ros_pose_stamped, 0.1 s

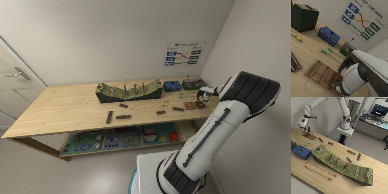R 557 -407 67, 0 0 -100, 100 1 0, 22, tips 21 36 176, 22 97 178, 9 62 93, -14 58 83, -30 58 75. Base. Camera 21 146 726, 69 -7 -72, -10 -99 0
pose: {position: {x: 0.5572, y: -0.4070, z: 0.0673}, orientation: {x: 0.704, y: 0.710, z: 0.001, w: 0.002}}
gripper: {position: 0.0218}
thumb: {thumb_x: 0.0215, thumb_y: 0.0360, thumb_z: 0.1764}
index: {index_x: 0.0218, index_y: 0.0965, index_z: 0.1775}
middle: {middle_x: 0.0094, middle_y: 0.0618, middle_z: 0.0928}
ring: {ring_x: -0.0139, ring_y: 0.0581, ring_z: 0.0829}
little: {little_x: -0.0304, little_y: 0.0583, little_z: 0.0748}
base: {forward: 0.0000, left: 0.0000, turn_left: 0.000}

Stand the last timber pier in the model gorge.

pose: {position: {x: 0.5573, y: -0.4063, z: 0.0812}, orientation: {x: 0.704, y: 0.710, z: 0.001, w: 0.002}}
gripper: {position: 0.0070}
thumb: {thumb_x: 0.0224, thumb_y: 0.0447, thumb_z: 0.1747}
index: {index_x: 0.0228, index_y: 0.0883, index_z: 0.1757}
middle: {middle_x: 0.0094, middle_y: 0.0623, middle_z: 0.0900}
ring: {ring_x: -0.0143, ring_y: 0.0596, ring_z: 0.0805}
little: {little_x: -0.0301, little_y: 0.0591, little_z: 0.0729}
